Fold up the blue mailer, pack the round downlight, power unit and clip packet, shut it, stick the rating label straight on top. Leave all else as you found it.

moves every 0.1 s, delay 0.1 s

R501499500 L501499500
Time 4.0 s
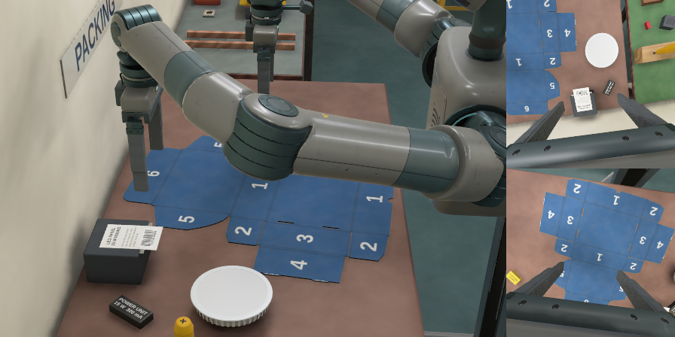C532 R506697650500600500491500400128e540642726 L452684552500600500492500400128e505628487

B497498499
B490494497
R502499500 B479488495
B468481492
B458476489
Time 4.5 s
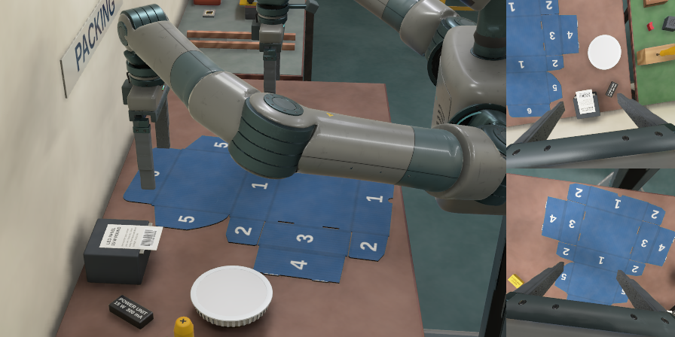C532 R511697653501600500490500400128e545642729 L456685556501600500491500400128e508628489

B450472487
B445469485
B442467485
B441467484
B442467485
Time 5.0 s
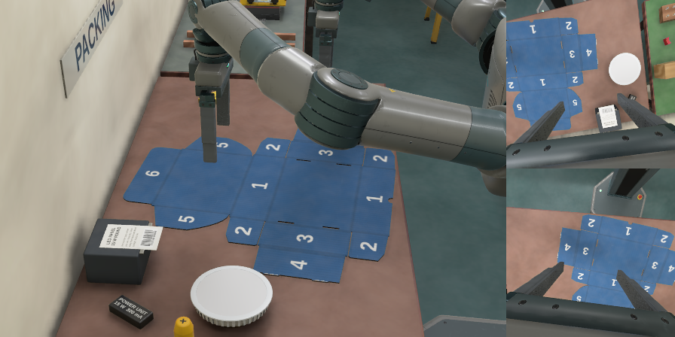C532 R548697674500600500485500401128e587642748 L488684580500600500485500401128e536628511

B446469485
B451472487
B458476489
B467481491
B477487494
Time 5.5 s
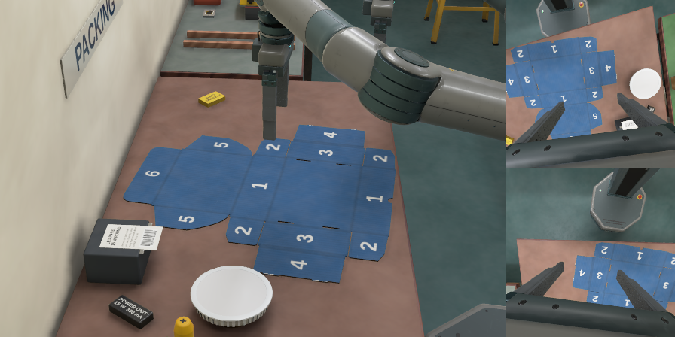C532 R578696688500600500481500402128e619642760 L513684598500600500481500402128e558629526

B488493497
hold
hold
hold
L503498499
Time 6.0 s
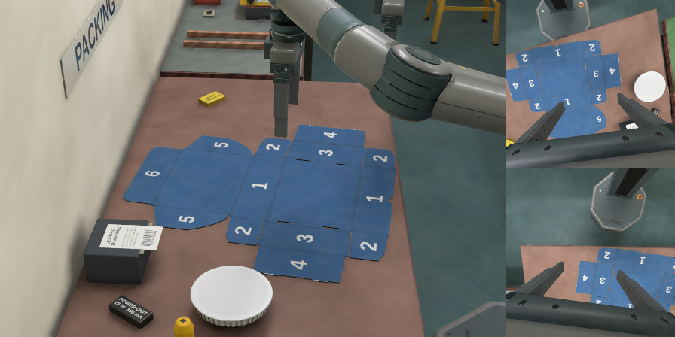C532 R580697689500600500480500402128e623642762 L515685599501600500480500402128e561629528

hold
hold
hold
hold
hold
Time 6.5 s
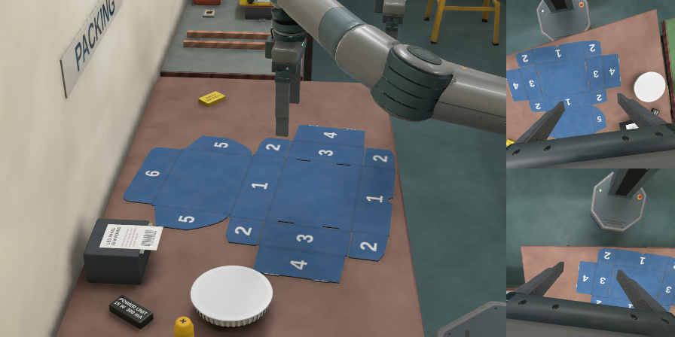C532 R581697690500600500480500402128e623642762 L516684599500600500480500402128e561628528

R501504499e499506500 L502504499e499506502
R502512499e499514500 L502512499e499515502
R502522500e499524500 L501522499e499524502
R501530500e499531500 L500530500e498531502
R500534500e498533500 L500533500e498533502
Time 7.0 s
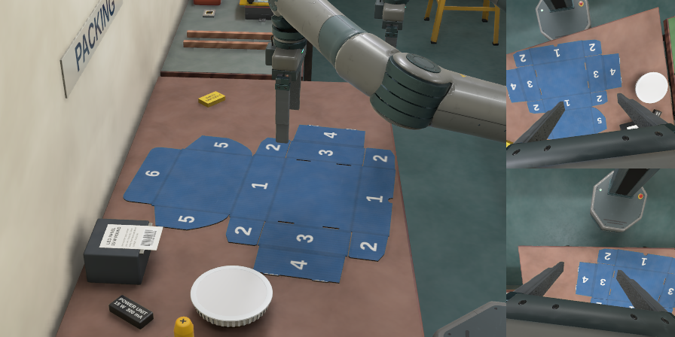C532 R581701690500600500480500402128e623645762 L516689599500600500480500402128e561632528

R500532499e498532500 L501532500e498532501
R501528499e499529500 L502528499e499529501
R501524499e499528499 L502525499e499528502
R501520500e499525499 L501520499e500526503
R501512500e499518499 Le500518504
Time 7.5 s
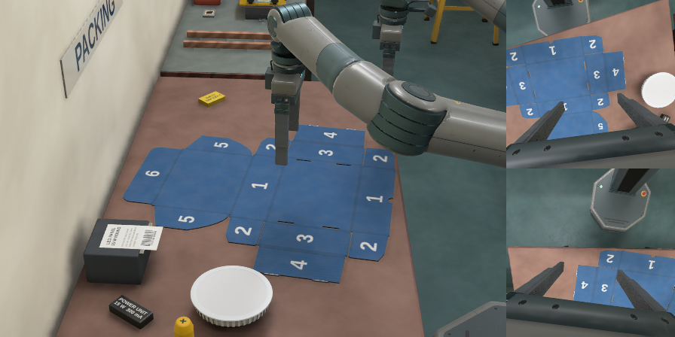C532 R581714690500600500480500402128e623657762 L516701599500600500480500402128e561644527

L501505500
hold
hold
hold
hold
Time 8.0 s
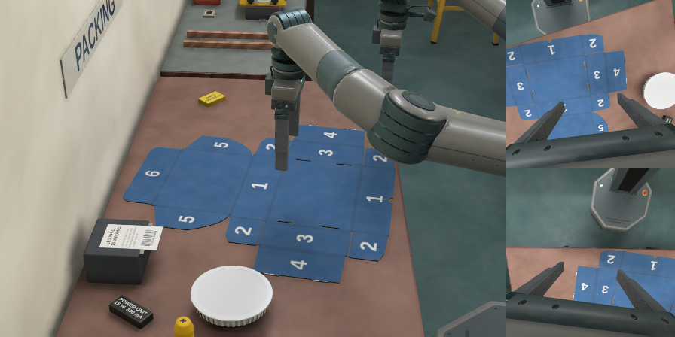C532 R581716690500600500480500402128e623662762 L516704599500600500480500402128e561648528

R487507484 L500500499505494498500
R473513469 L499500499511487496500
R462518456 L497502497519478493500
R457519452e450504458 L495504496525471490497
R457520451e453504457 L495503496529466487500
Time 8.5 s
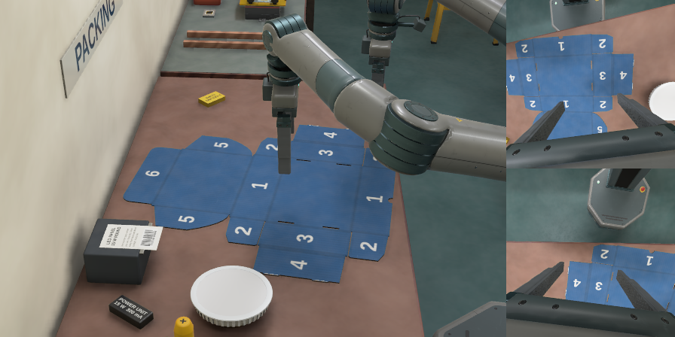C532 R571721679501600500480500402128e611663752 L515705599505598517501517401125e562653520

R458519452 L496501497530463485500
R458520452 L496501497529463483500
R458520453 L495502498528463481500
R457521453 L495502498528464478500e517533459
R458523454 L495502498527465476497
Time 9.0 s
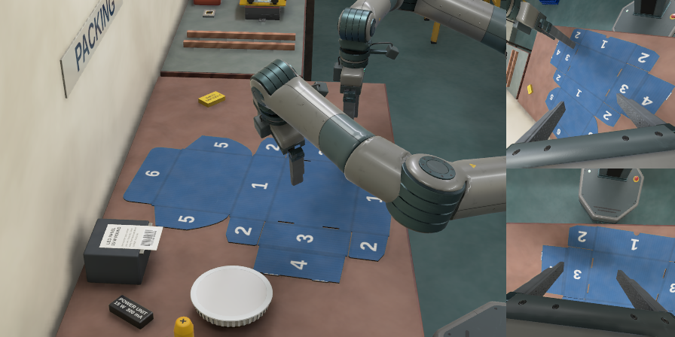C532 R555728661501600500480500402128e597665737 L513706598507584554549544425125e567664504

R460529457 L495502498526466475500
R465536461 L496502498525467473496
R471541469 L496502499525468471500
R478542476 L496502499524469470500
R486533485 L496502499524469469500
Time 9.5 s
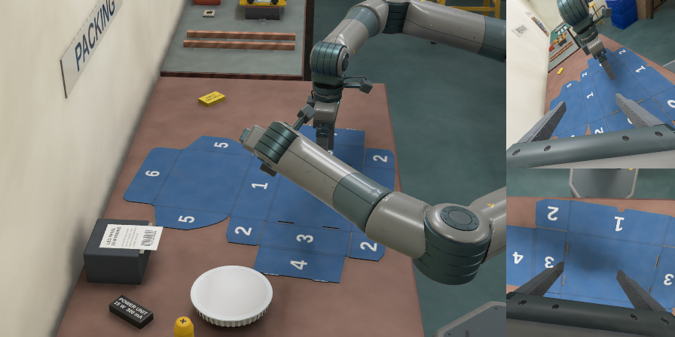C532 R539744644501600500480500402128e583675716 L511707597499554584593532481121e577679486

R493521492 L496502499523470467497
R497509497 L497503499523471466500
L498504499522473465500e517516482
L498505499521474464500e516512485
L498506499521475463500e514509487
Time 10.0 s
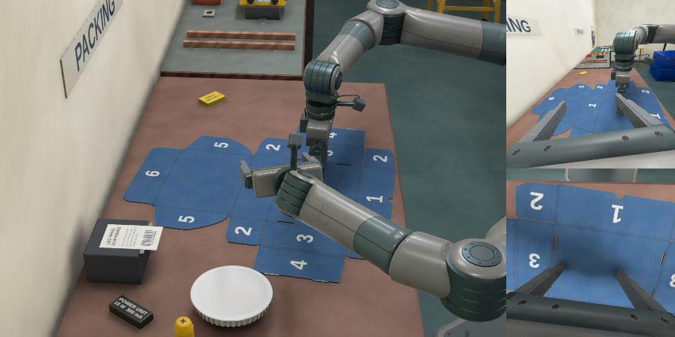C532 R537749641500600500480500402128e581678714 L509709596484532593597490520118e584685479

Re499498498 L499506500521475462500e512509488
L499506500521476462497
L499505500520476461500
L499505499520477461500
L499506500519477461500
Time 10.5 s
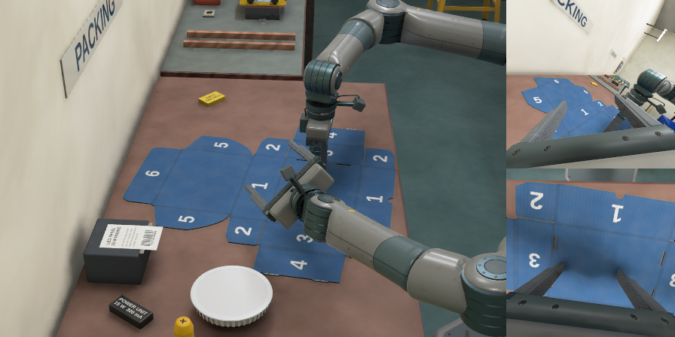C532 R537749641500600500480500402128e581677714 L508711596464518592565434538115e590688473

L498506499519477461497
L498506500519477461500
L498506500519476460500
L499507500518476460500
L499507499517476460500
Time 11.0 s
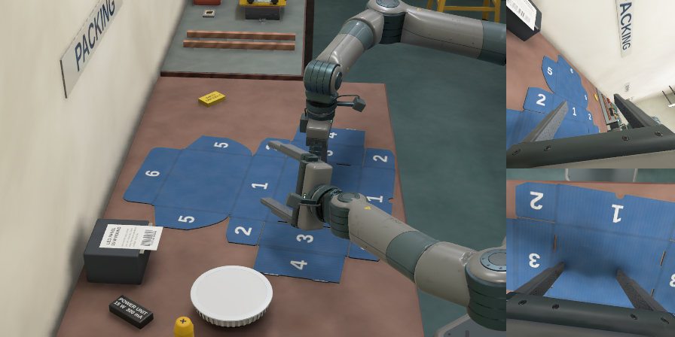C532 R537749641500600500480500402128e581677714 L507714596444521580499403525112e591683473

L499507499517475461500
L498507499516475461496
L499508500515474461500
L498508500514473461497
L500508501513471462500
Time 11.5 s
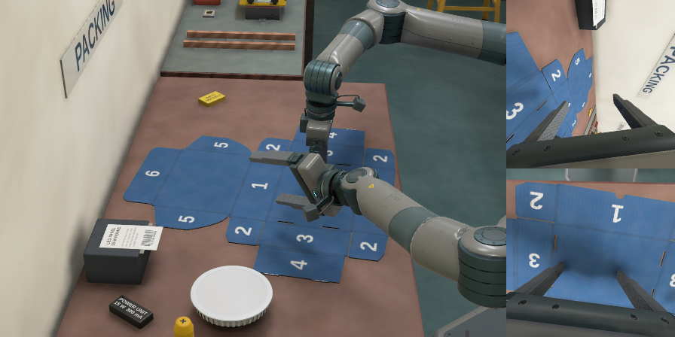C532 R537749641500600500480500402128e581677714 L505718595434538565444418492107e587675477

L499508500512470462500
L500508500510468463500
L499508500509467464497
L500509500507466464500
L500508500506465465500
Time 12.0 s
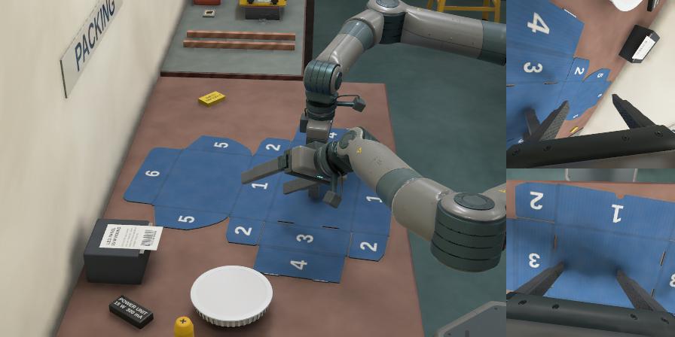C532 R537749641500600500480500402128e581677714 L504721595436562545424454454104e580668485

L500507500505464466500
L500507500504464467497
L500506501503463467500e475480547
L500507500501462467500
L500506501500462467500
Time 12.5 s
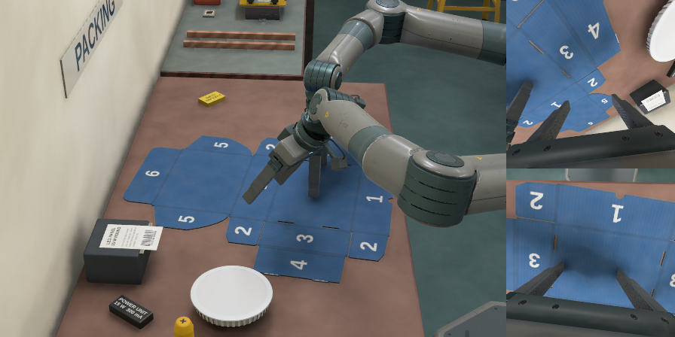C532 R537749641500600500480500402128e581677714 L504725594455587522444492417101e570659501

L499508500500464469500
L494521500498474472500
L488537498497486476500
L484545498496496481500e477528541
L485544497497500485500e480529536
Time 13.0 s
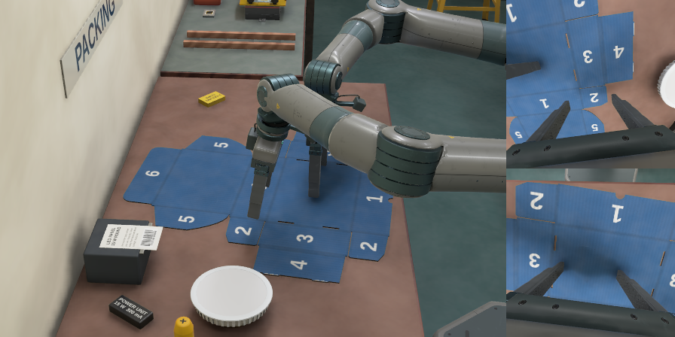C532 R537749642500600500480500402128e581677714 L500735594491599507481506402101e559661522

L489531498498501490500
L494519498498500494500
hold
hold
L501500501
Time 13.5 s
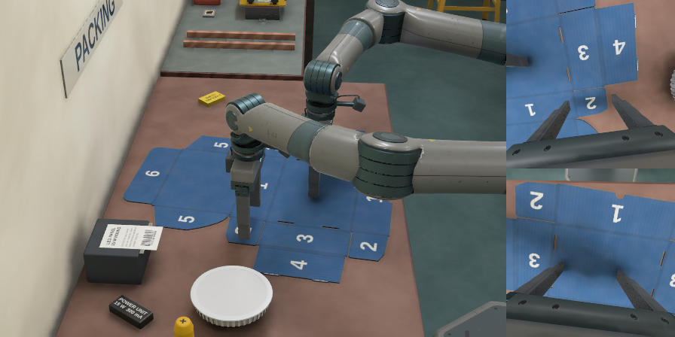C532 R537749641500600500480500402128e581677714 L497744593501600505481505402101e555667529

hold
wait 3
R502498501 L502498501
hold
hold
hold
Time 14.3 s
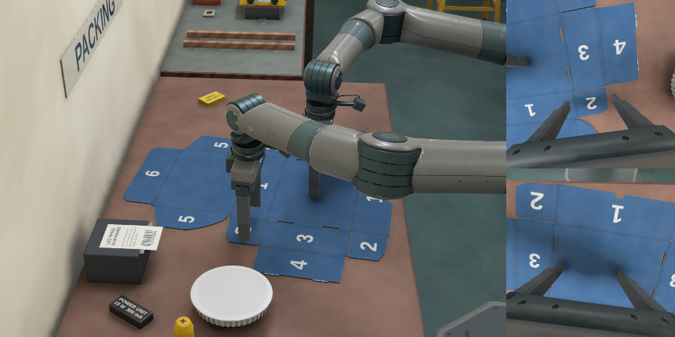C532 R537749642500600500480500402128e582677714 L497744593501600505481505402101e555667529

hold
R502506500
R502511500
R502515500
R501513501
L501499500
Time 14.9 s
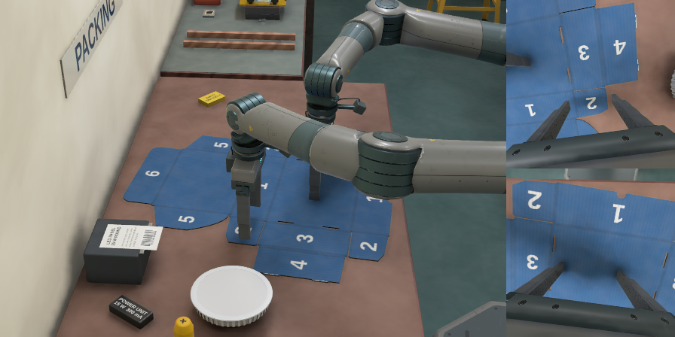C532 R537751642500600500480500402128e581678714 L497744593501600505481505402101e555667529

R501512501
hold
hold
hold
R501510501 L500510500
L500519501
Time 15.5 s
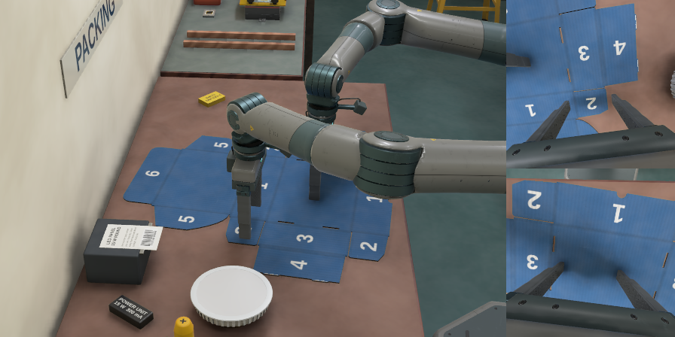C532 R537751642500600500480500402128e581679714 L497744593501600505481505402101e555667529

R501509501 L501523501
L501519503
L502511507
L503505511
L502499511
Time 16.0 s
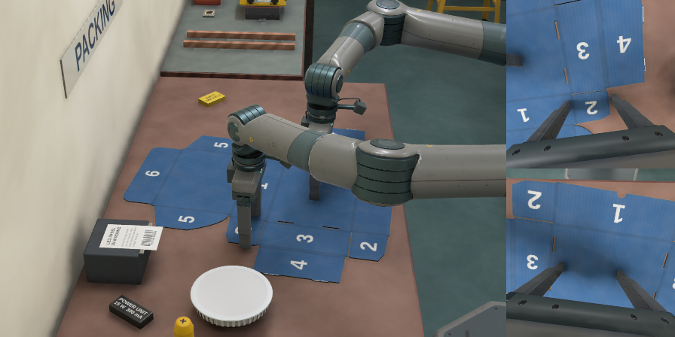C532 R537751642500600500480500402128e581679714 L497751594501600505481505402101e555671530

L502495508
L501488506
L502481507e501490504
L502475509e501487506
L503472512502501500497e501485507
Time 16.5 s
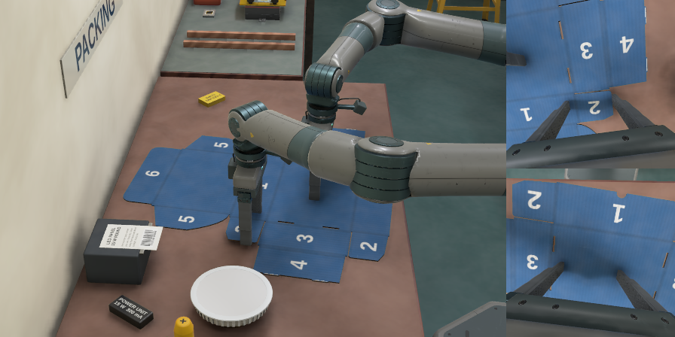C532 R537751642500600500480500402128e581679714 L498749595501600504481504402102e554670531

L503471515
L503472515503501500500
L501479504509500499500
L498488491515500497500
L496505481520500496500
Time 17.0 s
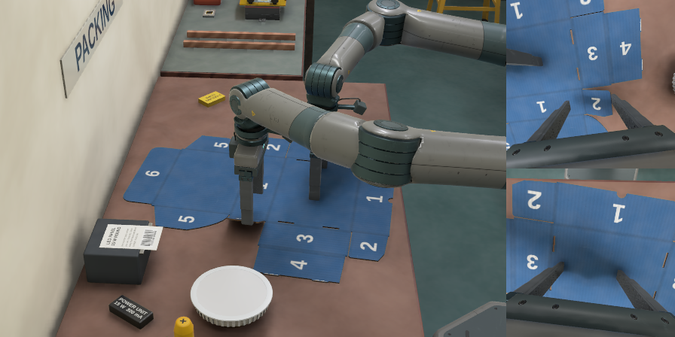C532 R537751642500600500480500402128e581679714 L498738599501600505481505402099e555664533

L496517481521500496500
L498524490518500497500
L500524499514500498500
L502517507
L503508511504500499500
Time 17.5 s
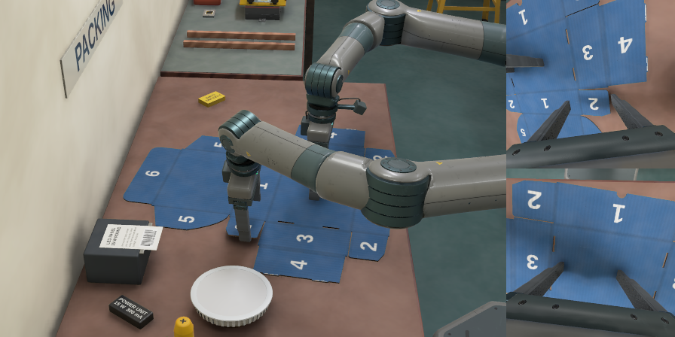C532 R537751642500600500480500402128e581679714 L497744594506595530481531407099e558675518

L503494513e497498508
L503483513e497490510
L503475515499501498500
L502475516496503495493
L501479516491504492500
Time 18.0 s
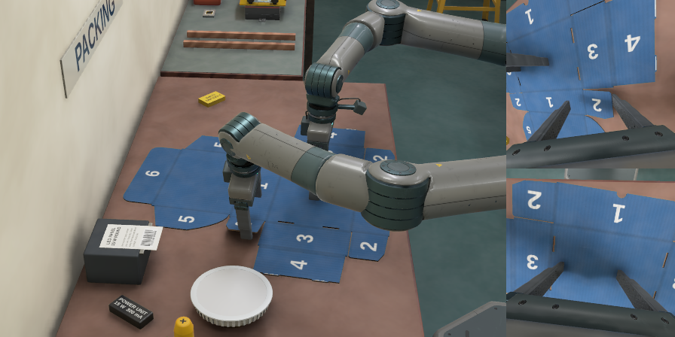C532 R537751642500600500480500402128e581679714 L498742597507594533482534408099e558674519

L499483515486504490466
L498486515482503490500
L498487516479503491472
L498487515479502492500
L499490514480502492480
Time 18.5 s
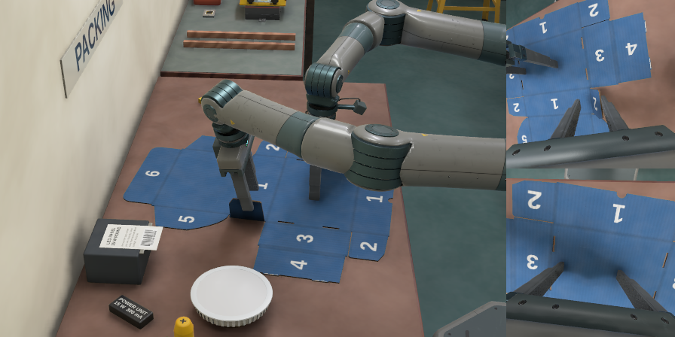C532 R537751642500600500480500402128e581679714 L497734603521597511481515403036e552668549

L500493508485501495500
L501497502490500497500
hold
hold
hold
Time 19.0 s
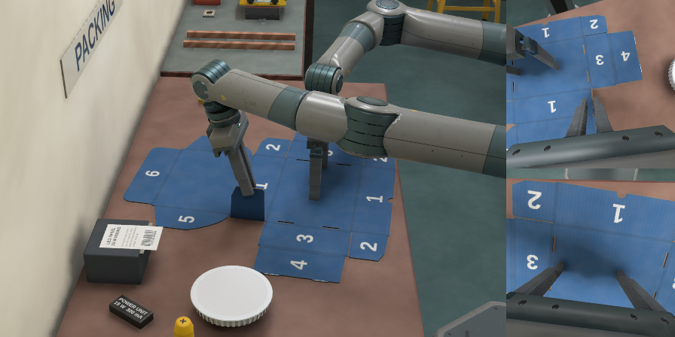C532 R537751642500600500480500402128e581679714 L497733605527596495481501402016e551669564

L501499500499500500484
hold
hold
hold
hold
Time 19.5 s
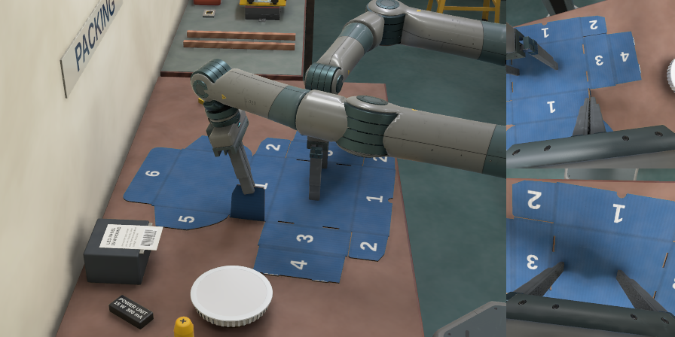C532 R537751642500600500480500402128e581679714 L497732605527596494480500402002e551669565

hold
L500500500500500500500
L501499500500500501506
L504498499501500505500
L508496498502500510500e503481458
L512495497503500515500
L516494496504500518500
L520495495504500520500
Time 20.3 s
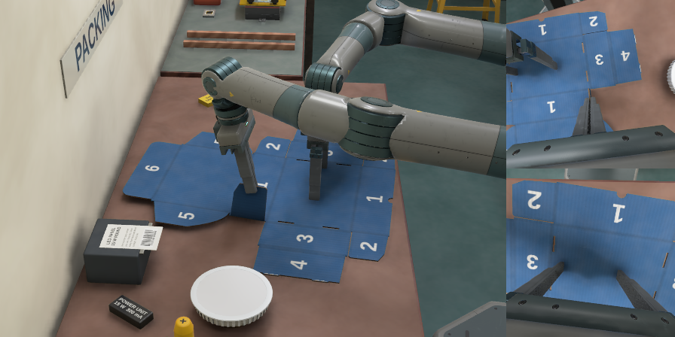C532 R537751642500600500480500402128e581679714 L499732605518598496480500402002e552664554

L524496495504500521500
L527498494504500521500
L530501494504500520500e517484453
L532505493504500519500e517487459
L534509493503500518500
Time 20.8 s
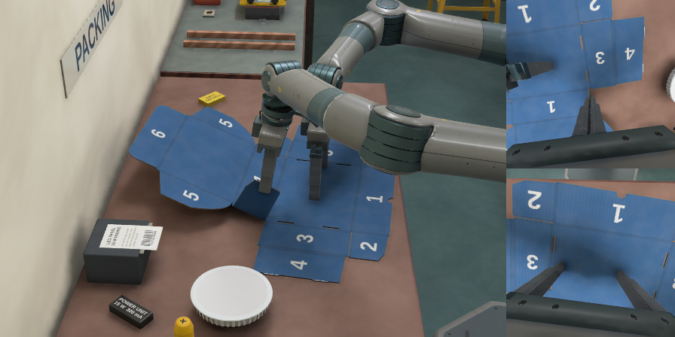C532 R537751642500600500480500402128e581679714 L506730603484599503481500402002e559654528

L535513493503500518506
R500509501 L533518494503500517500
L531522494503500517500
L528525494503500517500
L525529494503500518500
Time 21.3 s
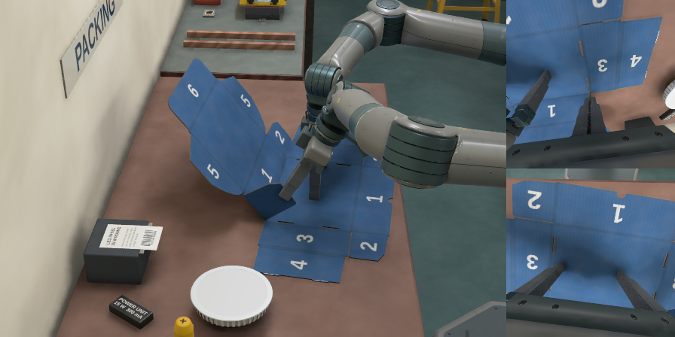C532 R537751642500600500480500402128e581679714 L516733601452587509480500402003e565653514

L522531495503500518500e492529498
L518531496503500517500e490532503
L512526498502500511500
hold
hold
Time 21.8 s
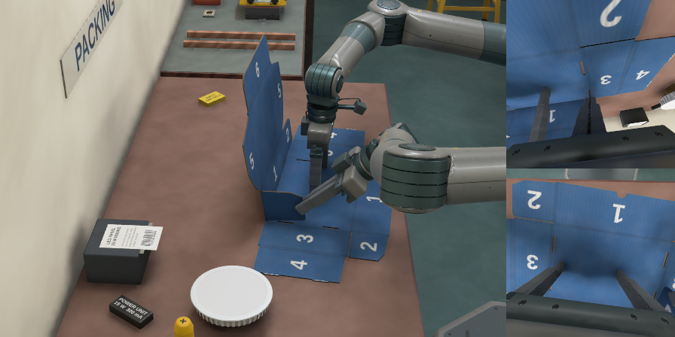C532 R537751642500600500480500402128e581679714 L524741600428568515480500402003e562663512

hold
hold
hold
L502517500499500496490
L503524500
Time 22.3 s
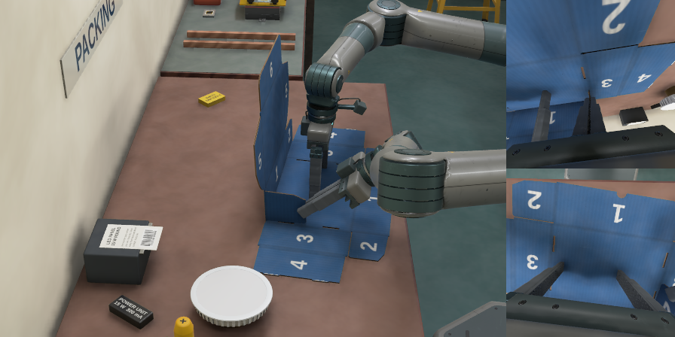C532 R537751642500600500480500402128e581679714 L525743600427566515480500402002e562665513

R501505501 L502525500
R503499500
R516487497 L501522499
R532476494 L500521499
R548475490
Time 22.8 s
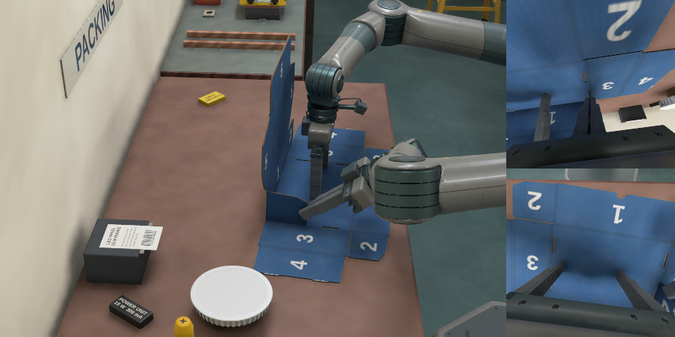C532 R538751641500600500480500402128e581679714 L525744600423562516481500402002e561669514

R558484488500499500500
R564495487
R566498486e503490504
R567499486e501492500
R567501486e499494495
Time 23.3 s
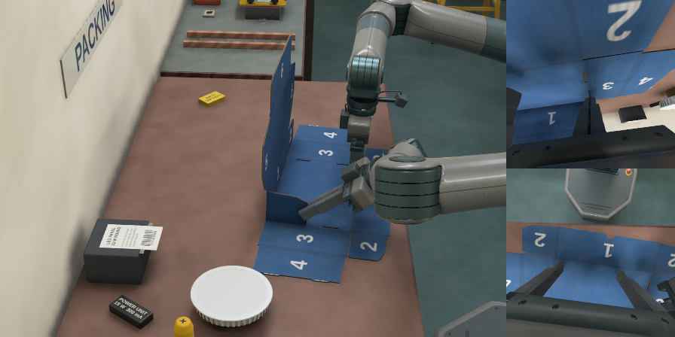C532 R561744637499600500481500402128e584674718 L525744600423562515481500402002e561669514

R560511488e497502493
R550519490
R533519494
hold
R506505499
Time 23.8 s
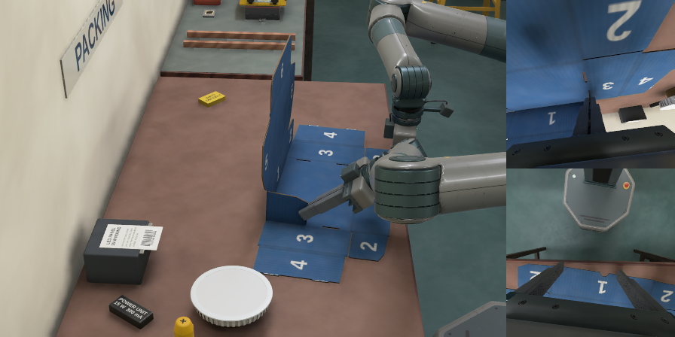C532 R584748632499600500481500402128e583674716 L525744600423562515481500402002e561669514

R501501500500499499500
hold
hold
hold
R500505500 L501520499498500493500
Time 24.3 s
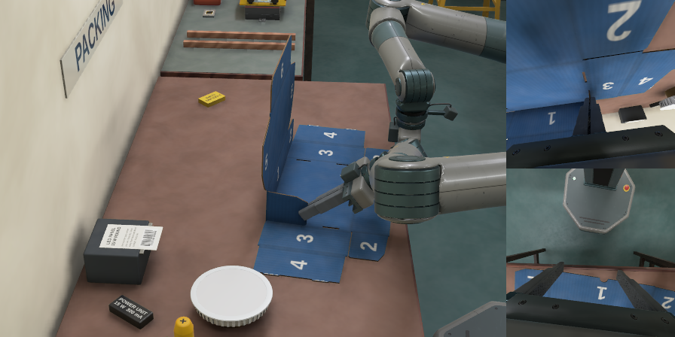C532 R585749631500600500482500402128e582674716 L525744600423562515481500402002e561669514

R500510501 L502519499499500496500
R497510501500498500500
R494506502501496500500
R493499501503496500500
R495497501505498499500
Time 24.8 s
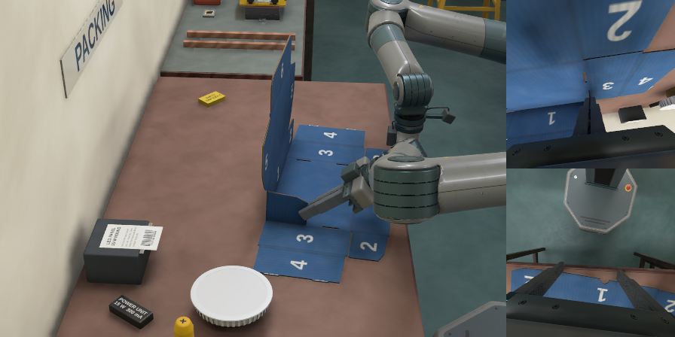C532 R584752632500600501485501401128e582676715 L525744600423562515481500402002e560669514

R495497501505503499500
R494498501503506500500
R495498501500508501500
R498497501498508503500
R497494501498505509500
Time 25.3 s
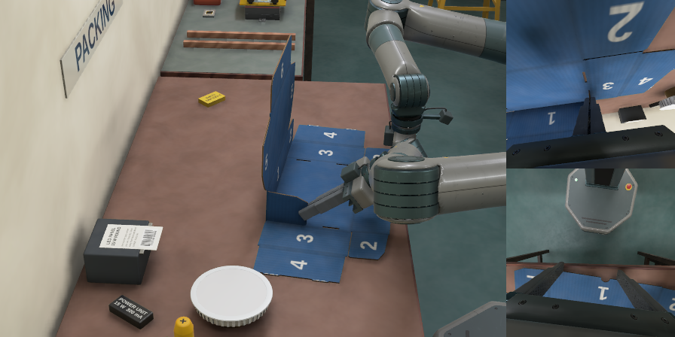C532 R584751632501600503478503402128e582675714 L525744600423562515481500402002e560669514

R494490501500502515500
R491484502502501521500
R488480502504501523500
R484477503505502525500
R480476504505502524500
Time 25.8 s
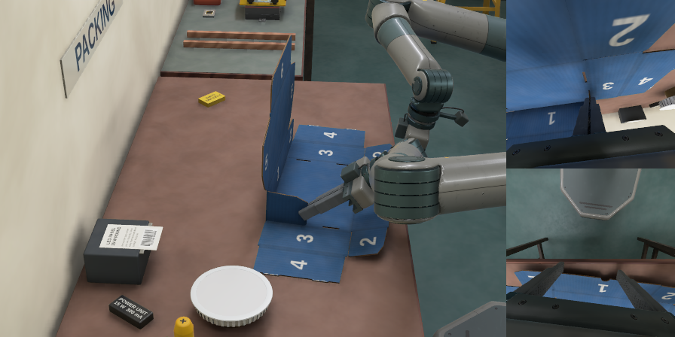C532 R582746632477597506478500402128e581667710 L525744600423562515481500402002e560669514

R474476506505502521500e501472486
R467478507503502515500e505476495
R462483508502503509500
R460490509
R465495508
